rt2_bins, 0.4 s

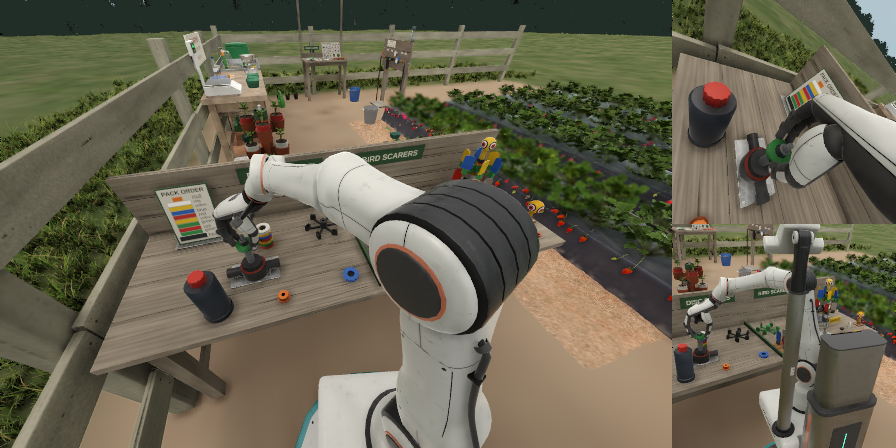R 513 411 161, 2 3 -100, 42 90 3, 45, tips 22 31 177, 34 96 178, 9 99 177, -15 61 79, -31 60 72. Base. Camera 24 153 671, 73 -4 -68, -6 -100 0

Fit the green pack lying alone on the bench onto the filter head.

0 128 128 83 128 128 128 198 128 128 128 128 128 128 128 128 128 128 128 128 128 128 128 128 128 128
